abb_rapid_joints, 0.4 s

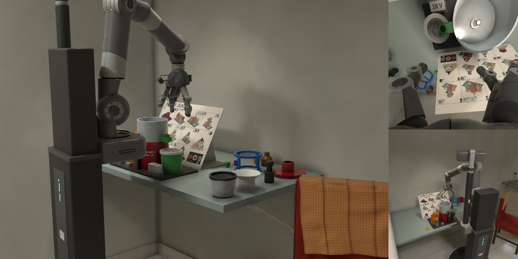R joints 21 2 42 118 -21 69 -83, 451 147 1008, 3 0 -100, 6 100 0, 118, tips 0 -74 177, 30 125 157, 0 68 178, -30 124 158. Torso joints 675. Base. Camera -757 -1759 1317, 55 82 -17, 83 -56 -1
MoveAbsJ [20.6,1.9,42.2,118.4,-21.1,68.8,-83.0], vmax, fine, tool0;
g_MoveTo 118.2;
Set_thumb [0.0,-73.9,176.6];
Set_index [30.3,124.6,157.1];
Set_middle [0.0,67.6,178.1];
Set_ring [-30.3,123.6,158.0];
Set_torso [674.5];
Set_base [0.0,0.0,0.0];

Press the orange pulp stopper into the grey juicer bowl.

MoveAbsJ [26.0,9.0,38.3,115.1,-22.8,64.1,-105.2], vmax, fine, tool0;
g_MoveTo 89.1;
Set_thumb [0.0,-61.7,176.1];
Set_index [30.3,123.8,157.7];
Set_middle [0.0,48.1,178.1];
Set_ring [-30.3,124.9,156.8];
